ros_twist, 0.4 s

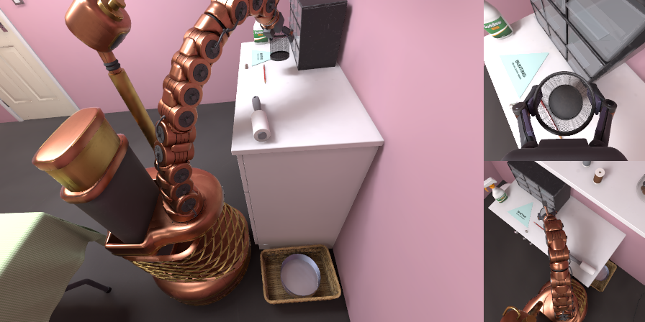R 495 491 990, 35 60 -72, 86 -51 -1, 78. Camera 409 -482 1323, -12 67 -73, 99 3 -13

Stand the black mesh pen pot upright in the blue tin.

twist: {linear: {x: 0.006, y: -0.039, z: 0.002}, angular: {x: 0.00, y: 0.00, z: -0.01}}
gripper: {position: 0.069}
